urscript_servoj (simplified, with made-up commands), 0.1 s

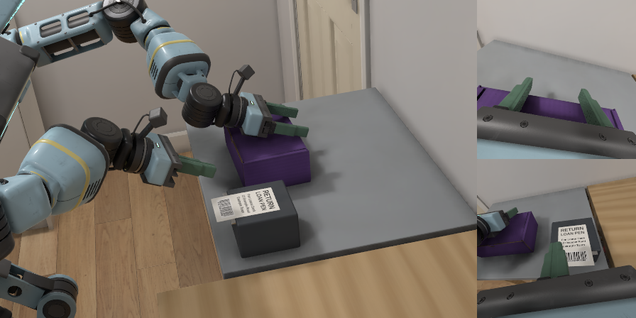R joints 150 55 -112 131 -140 55 80, 575 -177 144, 83 25 -50, 29 -96 0, 0. L joints 140 10 -122 82 -146 65 109, 753 77 85, 92 14 -37, 16 -99 1, 80. Torso joints 280. Base. Camera 682 -1343 854, -4 86 -51, 99 -2 -11
right: servoj([2.6175, 0.9650, -1.9520, 2.2838, -2.4400, 0.9587, 1.4033])
right: rq_move(255)
left: servoj([2.4392, 0.1775, -2.1244, 1.4307, -2.5505, 1.1375, 1.9101])
left: rq_move(70)
set_torso([0.280])
set_base([0.000, 0.000, 0.0000])

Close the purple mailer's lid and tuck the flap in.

right: servoj([2.6167, 0.9640, -1.9527, 2.2799, -2.4389, 0.9561, 1.4016])
left: servoj([2.4251, 0.1743, -2.1346, 1.4165, -2.5771, 1.1419, 1.9272])
set_base([-0.004, 0.002, -0.0079])
